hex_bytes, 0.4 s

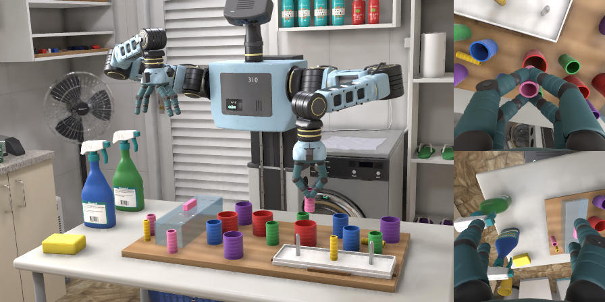R -228 246 1797, 0 100 0, 85 0 -53, 112, tips 19 -66 131, 19 66 131, -19 66 131, -19 -66 131. L 195 418 1425, 0 100 1, -99 0 15, 0, tips 19 5 131, 19 -6 131, -19 -6 131, -19 5 130. Base. Camera 1414, -1 21 98, 100 4 0

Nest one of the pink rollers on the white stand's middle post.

800800800800800800000800800800800800800800800800800800800BC56598527FA80172FFFF800800800800800800800800800800800800800800800
